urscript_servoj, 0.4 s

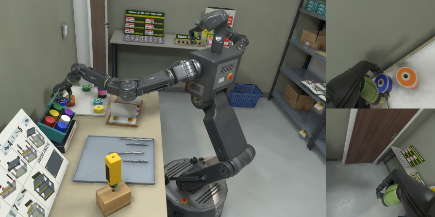R joints 97 72 -64 114 81 -91 40, 449 -324 1122, -1 0 -100, 100 1 -1, 0, tips 14 38 123, 19 49 125, 7 44 69, -10 41 61, -21 40 55. L joints 49 70 -35 60 50 -66 35, 496 688 921, 0 0 -100, -65 -76 0, 49, tips 15 -13 124, 24 -77 125, 6 -77 125, -10 -40 64, -21 -39 57. Torso joints 395. Base. Camera -749 1218 1652, 59 -64 -50, -69 -71 9
servoj([1.6862, 1.2506, -1.1223, 1.9834, 1.4146, -1.5824, 0.6917]) # right
rq_move(255) # right
set_thumb([0.014, 0.038, 0.123]) # right
set_index([0.019, 0.049, 0.125]) # right
set_middle([0.007, 0.044, 0.069]) # right
set_ring([-0.010, 0.041, 0.061]) # right
set_little([-0.021, 0.040, 0.055]) # right
servoj([0.8631, 1.2178, -0.6080, 1.0488, 0.8787, -1.1505, 0.6105]) # left
rq_move(124) # left
set_thumb([0.015, -0.013, 0.124]) # left
set_index([0.024, -0.077, 0.125]) # left
set_middle([0.006, -0.077, 0.125]) # left
set_ring([-0.010, -0.040, 0.064]) # left
set_little([-0.021, -0.039, 0.057]) # left
set_torso([0.395])
set_base([0.000, 0.000, 0.0000])

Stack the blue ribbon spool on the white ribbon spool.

set_thumb([0.015, 0.041, 0.122]) # right
set_index([0.019, 0.052, 0.125]) # right
set_middle([0.007, 0.044, 0.068]) # right
set_ring([-0.010, 0.041, 0.062]) # right
servoj([0.9430, 1.2638, -0.5781, 1.2873, 0.8552, -1.3926, 0.7158]) # left
rq_move(164) # left
set_thumb([0.016, -0.027, 0.123]) # left
set_index([0.024, -0.069, 0.124]) # left
set_middle([0.006, -0.068, 0.124]) # left
set_ring([-0.010, -0.040, 0.060]) # left
set_little([-0.021, -0.040, 0.055]) # left
set_base([0.000, 0.000, 0.0001])
